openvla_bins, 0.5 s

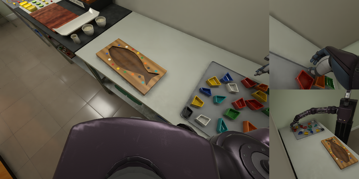R 700 -94 508, 4 38 92, 80 -56 20, 14, tips 13 26 105, 20 52 105, 5 53 105, -8 34 56, -18 33 50. Base. Camera 501, 0 -41 -91

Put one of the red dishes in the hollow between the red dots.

131 149 135 128 128 129 45 128 128 128 128 128 128 128 128 128 128 128 128 128 128 128 128 128 128
